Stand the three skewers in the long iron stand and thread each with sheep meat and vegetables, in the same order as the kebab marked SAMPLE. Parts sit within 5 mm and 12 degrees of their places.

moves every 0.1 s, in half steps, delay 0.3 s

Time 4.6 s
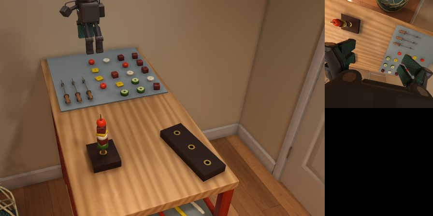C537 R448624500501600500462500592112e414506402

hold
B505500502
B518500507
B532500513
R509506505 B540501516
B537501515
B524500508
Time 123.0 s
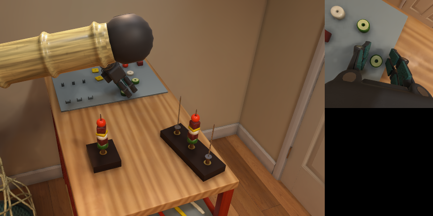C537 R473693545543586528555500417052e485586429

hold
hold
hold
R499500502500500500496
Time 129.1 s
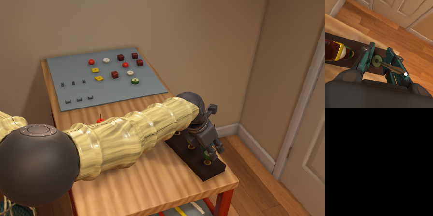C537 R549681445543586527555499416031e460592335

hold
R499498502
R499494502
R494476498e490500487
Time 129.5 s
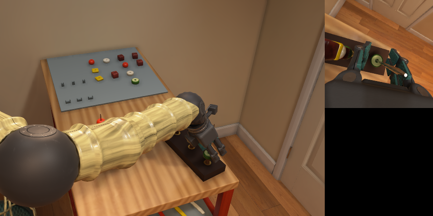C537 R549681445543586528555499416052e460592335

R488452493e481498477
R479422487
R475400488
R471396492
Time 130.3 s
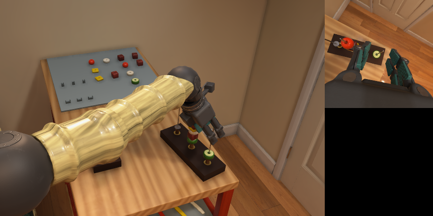C537 R542656442544586528555499416052e452588326

R438478593500502500500e532466550
R439492596e537468558
R440500594e538466565
R442502595e537464569
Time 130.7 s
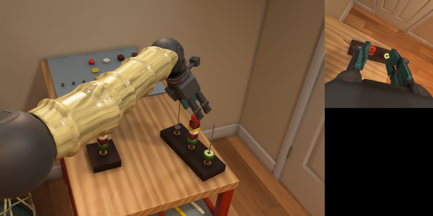C537 R530646458544586528554499416052e456581333

R441504597500500500500e538468576
R441508597e540470583
R441512597e538472587
R444514596e537476591
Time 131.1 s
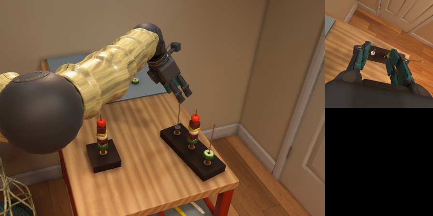C537 R516647481544586527554499416052e464574348

R444516594502502501500
R444518594
R444520596
R444522596500500500500
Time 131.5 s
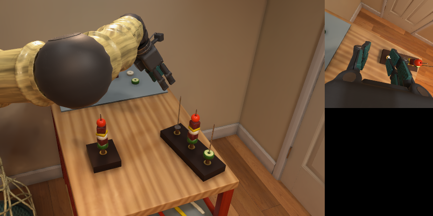C537 R504651502544586527553499415052e472568368

R444524594
R446524595e521502608
R447526593
R447528593
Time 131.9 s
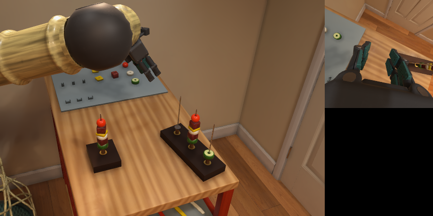C537 R493655520544586526552499415052e477564391

R447530593500500500500
R446530595500502500500
R447534593
R448536591
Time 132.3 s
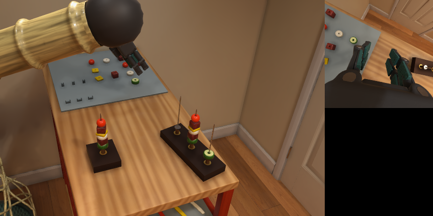C537 R482661540544586526552499415052e480566416

R448538589
R448542589
R449546587e487544601
R455552579503500499500e485544591
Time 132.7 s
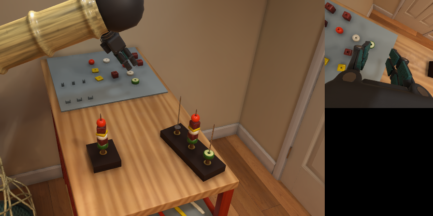C537 R469670562544586526551499414052e478569440

R462552567503502499500e485544578
R475542546e488532556
R486530524
R494516509
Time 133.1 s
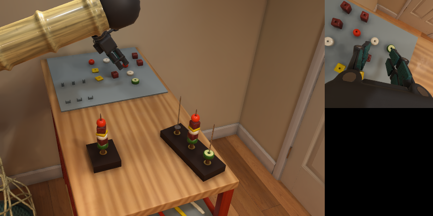C537 R461680577545586526550499414052e475578460

R497504503
hold
hold
R501500498
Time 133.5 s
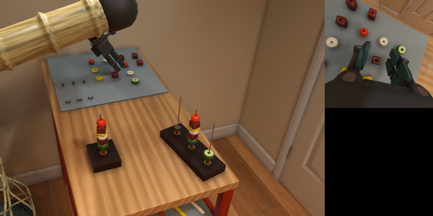C537 R458684580545585526550499414052e474581465

hold
R502500496
R502500496
hold
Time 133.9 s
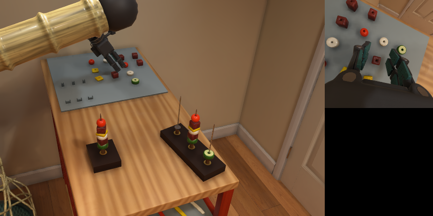C537 R458684580545585526551500414052e474581465

hold
hold
R500514500
R500528500
R500536500499498502500
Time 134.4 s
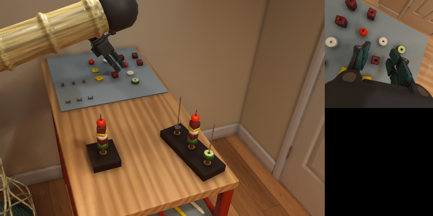C537 R459684579545585526551500414052e474581464

R500534500
R500526500
R498516499
hold
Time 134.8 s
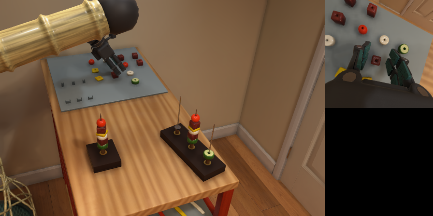C537 R459690580544586526551500414052e475585466

hold
R500500500500500500471
hold
hold
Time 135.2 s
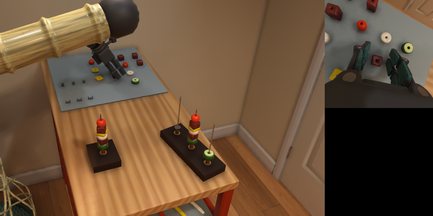C537 R459693579544586526551500414052e475587466

hold
hold
hold
R500500500501500498496
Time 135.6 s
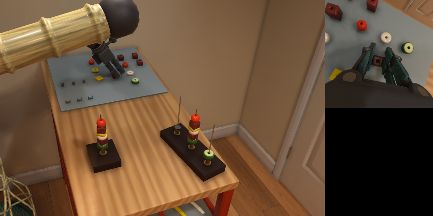C537 R459693579544586526551500414026e475587466

R500496500
R501480498500500500500
R505462493
R519444469
R535438445
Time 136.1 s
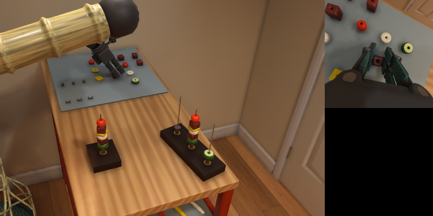C537 R459691579545586526551500414026e475586466

R548438431
R550444425
R551448423499498502500
R551450422
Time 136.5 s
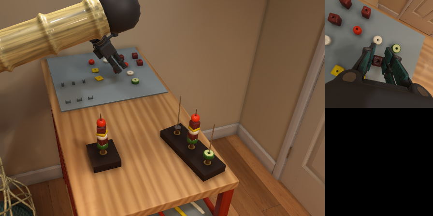C537 R464680571545585527551500414025e477577452

R556454417
R556456417
R555458419
R555458419498500499500e499486398
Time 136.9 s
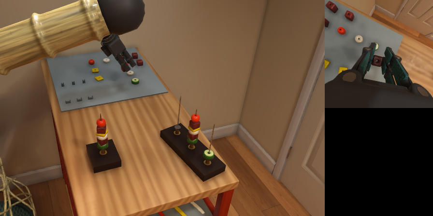C537 R477668552544586527552500415025e480569430

R556458417
R556462417
R556464417
R556464417500500500500
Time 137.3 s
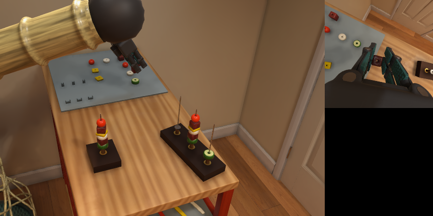C537 R489659534544586527552500415025e480566408

R556464417500498500500
R556466417
R556468415e478512407
R556468415e476516410
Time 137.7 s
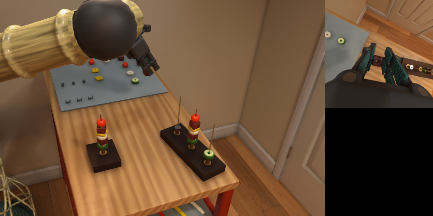C537 R500652519544586527553500415025e476565386

R556470415e473516413
R556472415
R556474415
R559476414
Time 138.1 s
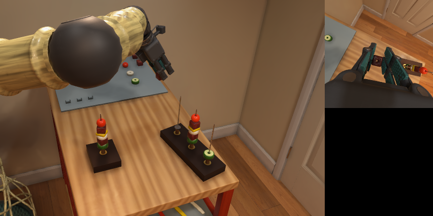C537 R512645500543586528554500416025e471567366

R559480414498498499500
R559484414
R557486413500500500500
R558490411e473534444
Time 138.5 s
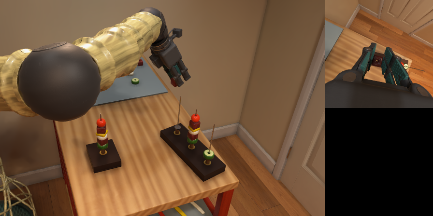C537 R525640481543586528554500416025e464571350

R558498411
R559508414
R553520422498498499500
R544532436
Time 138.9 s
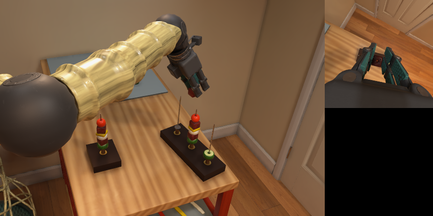C537 R537638462543586528554500416025e458578337

R528534457
R514526477
R503512493
R500502500
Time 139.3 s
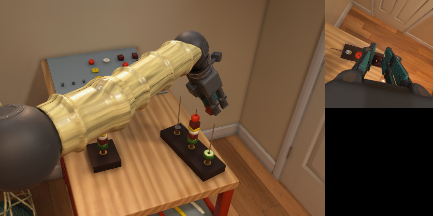C537 R548643446542586528555500417025e455584331

hold
hold
hold
hold
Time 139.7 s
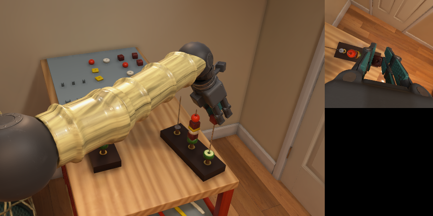C537 R549646444543586528555499416025e455584331

R496498505
hold
R498498504
hold
R499498502
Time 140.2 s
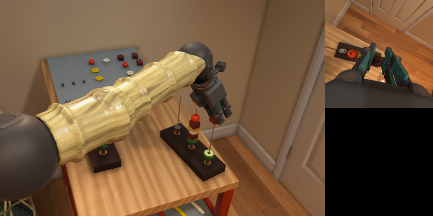C537 R549645445543586528555499416025e455584331

hold
R499504502
R499514502
R500522500
R498528499
R498550499
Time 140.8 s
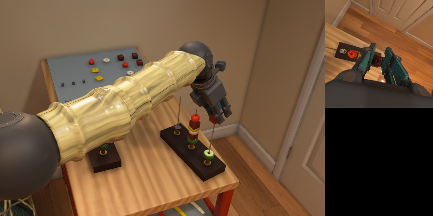C537 R549646445543586528555500417025e455584331

R499574502
R499586502
R499584502e510530502
R498572499e511530505
